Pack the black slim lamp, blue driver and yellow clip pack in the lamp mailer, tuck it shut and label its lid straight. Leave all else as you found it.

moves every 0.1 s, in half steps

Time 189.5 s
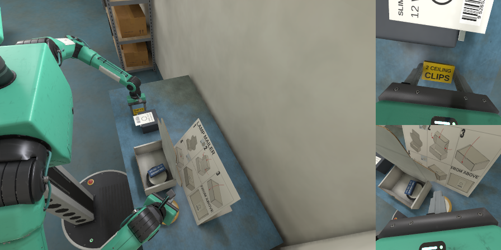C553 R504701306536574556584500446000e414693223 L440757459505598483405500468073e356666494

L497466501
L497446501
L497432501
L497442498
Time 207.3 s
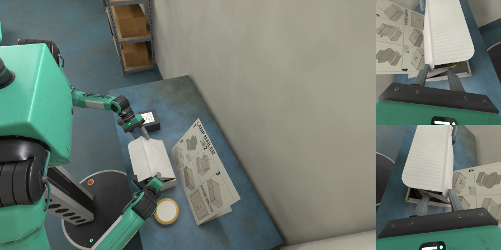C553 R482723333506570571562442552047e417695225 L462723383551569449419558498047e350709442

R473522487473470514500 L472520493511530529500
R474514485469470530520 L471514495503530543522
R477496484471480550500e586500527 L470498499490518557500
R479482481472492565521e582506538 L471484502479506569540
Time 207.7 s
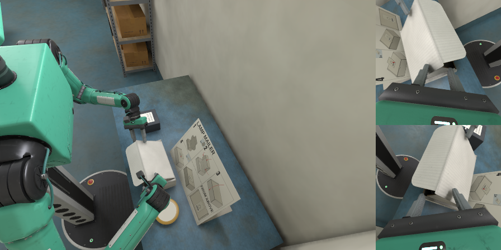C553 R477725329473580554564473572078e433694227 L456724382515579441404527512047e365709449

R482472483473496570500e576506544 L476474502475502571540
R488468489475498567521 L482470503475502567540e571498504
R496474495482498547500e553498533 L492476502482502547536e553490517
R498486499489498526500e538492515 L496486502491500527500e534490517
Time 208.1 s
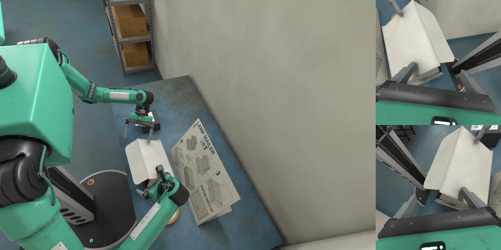C553 R476719327441569542566512574110e446694235 L454719383483568429401487512110e378709450

R497492498493500512500 L495492501496500511500e515496511
L496496500
hold
hold
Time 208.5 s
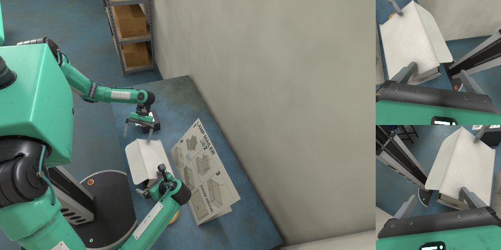C553 R476719327439568541566515573110e449694235 L453719383481567428402485512110e380709451

hold
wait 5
L498500499
hold
hold
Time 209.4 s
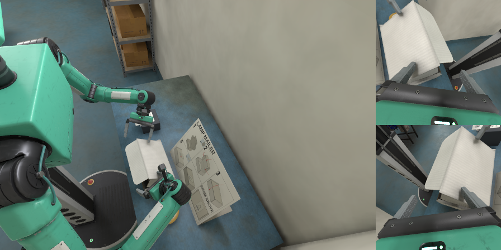C553 R476719327439568541566515573110e449694236 L454719382481567428402485512110e380709451

hold
R489500512493528500500 L500496484503466511500
R482500524487556502500 L505492468506434522500
R479500525488562497500 L504494465510432515500
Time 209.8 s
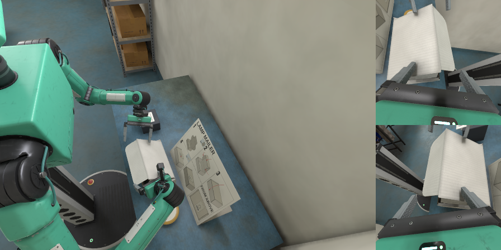C553 R474719331452571551583519552110e443694232 L455718378497568427405475480110e375711447

R486502524492554493500 L506502473513444501500
R496510519501540482500e440508484 L509512484514462483500
R504518514512526468489 L510518494515476467491
R509522512521518452500 L511522502519484451500
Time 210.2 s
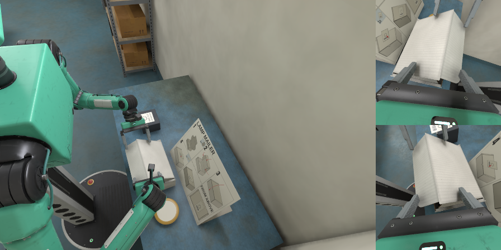C553 R473721334477574563595505530099e429695227 L457721375524573436411489455107e362712441

R511522509524512442484 L510522503522488441480
R512516507521510448500 L510514503521492448500
R510510506517508459487 L509508505515494462487
R511506504513506470500 L510506506509496473500
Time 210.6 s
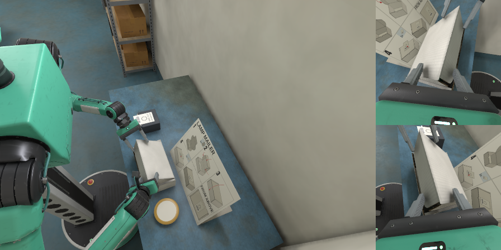C553 R476725335510565575591463520070e413694223 L459725376556566450419531450074e346710437

R508506502510504478490 L507506504507498481491
R502510501506502485492 L499510502504500489500
R492516498 L492514498501500494500
R488522497500500500497 L489520496
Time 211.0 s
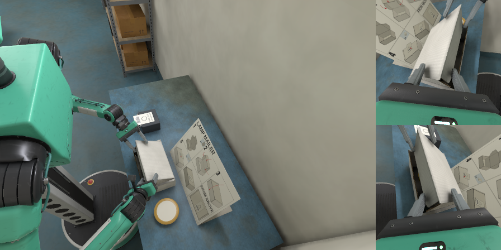C553 R476727335516561578587454518063e407693222 L459727376561563452422539451065e342709436

R484528495499500506500e486502504 L485524494498500503500
R476528493492500521500 L479524492494500515500
R472526493484500535514 L475522490490500525512
R469524494481498540500 L477520489489500531500
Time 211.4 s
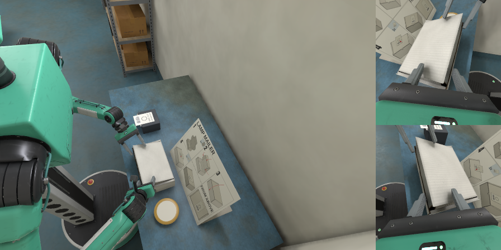C553 R471733334505568573594471520074e407694223 L455733374553568449418525449077e340708436

R469520494485498538527 L477518489490500529521
R478520494490500525500 L482518492493500517500
R486522496495500509504 L489518496497500505504e499498506
R489520498 L490516497
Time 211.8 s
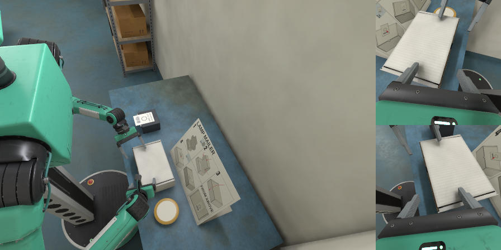C553 R468738333495572569597486521096e411695224 L452737372545571446416514448096e342709435

R492516498 L494514499
R494508499 L496508500
hold
hold
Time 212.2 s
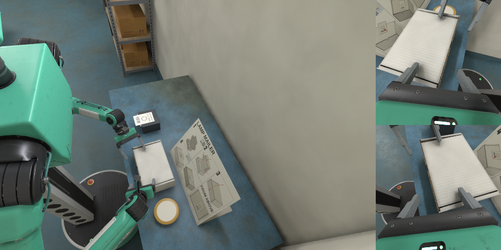C553 R467739333496572569597485521096e410695224 L451739372545571446416514448096e341709435

R497484494 L495480504
R499466490 L492460509
R502454489 L492450514
R503456490e507490488 L491454523503502495500
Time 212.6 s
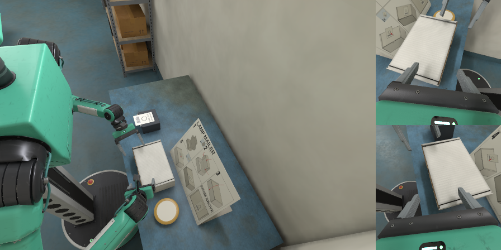C553 R468732330495572569597486521095e411693221 L450730375545571446416515448096e341708437

R500472496 L486480548511502481500
L483510573519504467460
L482524596528504452460e421424577
R497498501 L480528611531504442460
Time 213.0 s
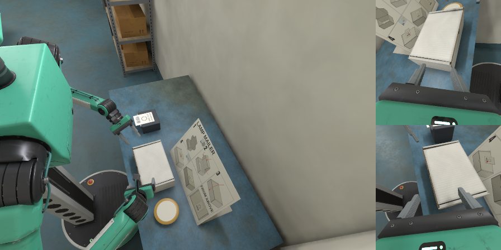C553 R468730330495572569597486522095e411692221 L447732392564564456423547456052e329698449

L479526612532506437469
L475520610533506436500
L466514610531508435500
L457512609530510436500
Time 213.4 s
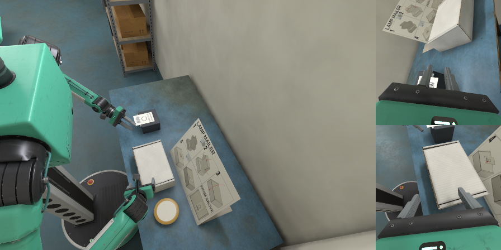C553 R468730330495572569597486522095e411692221 L440737417586536463454586477031e317677466

L452510606527512442500e491444543
L450508594523512449500e498466527
L460506565516510461500e504484516
L478506538510506475500e506498506
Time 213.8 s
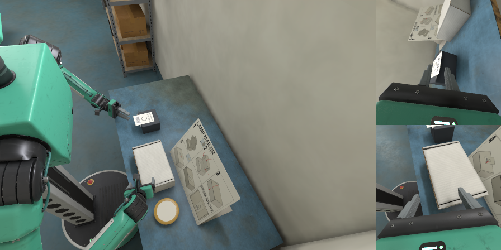C553 R468729330495572569597486522095e411692221 L431738435591511459485599493031e317668474

L493504517504504489500e504504500
L498500503
hold
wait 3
L501498498
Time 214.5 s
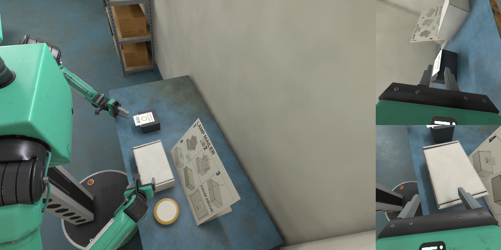C553 R468730330495572569597486522095e411692221 L431738436590509458487599495031e317668474

hold
hold
hold
L513500494
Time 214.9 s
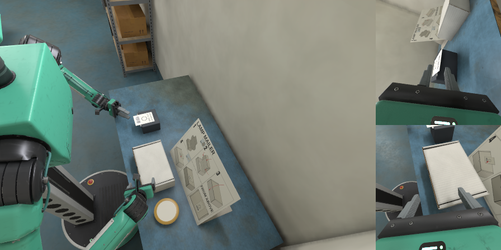C553 R468730330495572569597486522095e411692221 L431738436590509458487599495031e318668474

L528504488
L537504484500502500500
L538502483
L526502487
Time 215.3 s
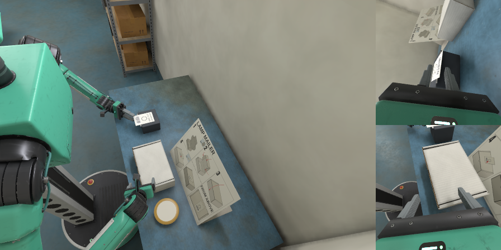C553 R468730330495572569597486522095e411692221 L440739433590509457487599495031e322673474

L513502494
L505500496
L502498497502500501470
hold
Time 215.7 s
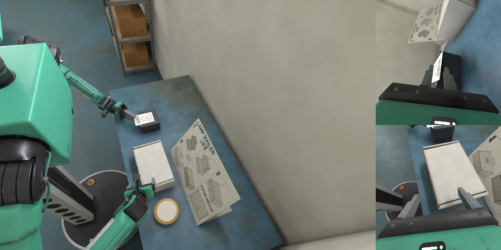C553 R468730330495572569597486522095e411692221 L441740432590510458487599495014e323675473

hold
hold
L499500497
hold
hold
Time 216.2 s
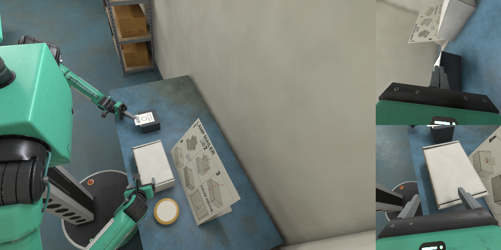C553 R468730330495572569597486522095e411692221 L441739432590510458487599495000e323675473

L501496498
L501490498
L504482500
L506478501
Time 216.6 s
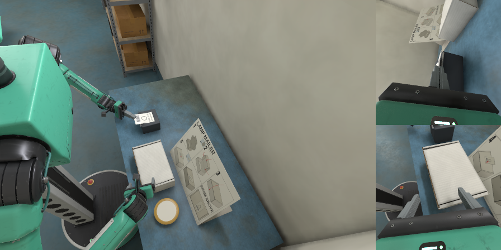C553 R468730330495572569597486522095e411692221 L441738432590510458487599495000e323674474

L511478504
L514478504
L518478506
L521480508
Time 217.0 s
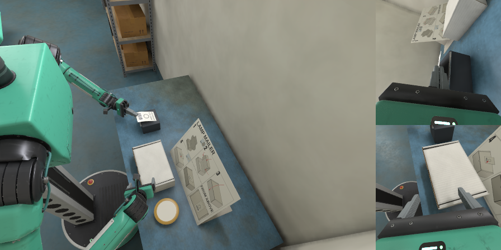C553 R468730330495572569597486522095e411692221 L445733433590510458487599495000e324672476

L523478509
L525476510
L523470509
L521464508
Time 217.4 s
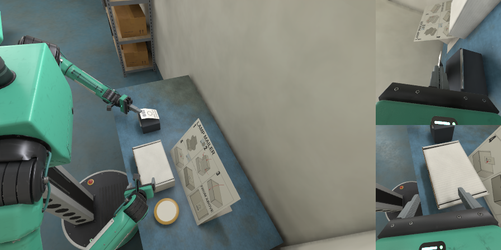C553 R468730330495572569597486522095e411692221 L451727436590510457487599495000e327671479

L519458507
L518454506
L510456503
L502464501
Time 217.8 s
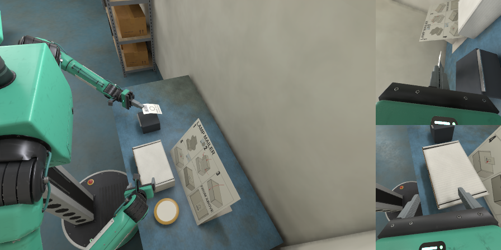C553 R468730330495572569597486522095e411692221 L454718437590510457487599495000e328667483

L498480499
hold
hold
hold
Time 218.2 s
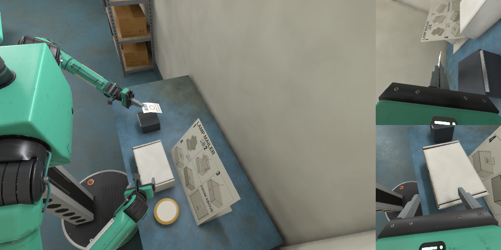C553 R468730330495572569597486522095e411692221 L454716437590510458487599495000e327666483

hold
R510496506500504500500 L502498480497500498500
R524490514497510501500 L504498456495498497500
R542484527494518503500 L510498427490498497500
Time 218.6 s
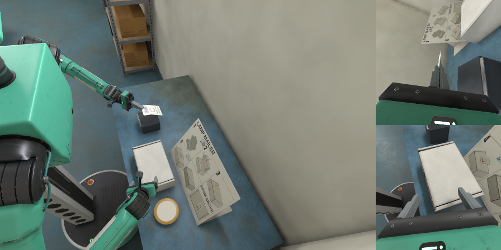C553 R472728333498573568598487516095e413694223 L455716431591507458488599492000e327670480

R560480537493524505460 L514500400489498496500
R564476537496524511460 L516502384492496498500
R557474533500522516460e543534557 L514504376
R542480524502516513460e532524544 L512506375505500503500
